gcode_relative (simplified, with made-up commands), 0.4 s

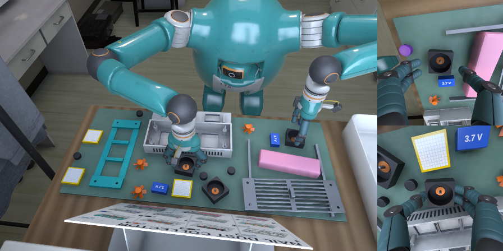R 537 -157 836, 0 0 -100, -15 -99 0, 49, tips 0 -33 145, 12 33 146, -12 33 146. L 398 183 861, 0 -1 -100, 99 -16 0, 73, tips 0 46 146, 12 -44 147, -12 -44 147. Base. Camera 966 -76 1519, -64 -10 -76, -11 99 -3

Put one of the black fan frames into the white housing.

T1 G91 G1 X-6.7 Y-4.9 Z40.7 A0.0 B0.0 C0.5 S34.0
T2 G91 G1 X0.0 Y0.0 Z0.0 A0.0 B0.0 C0.0 S73.7
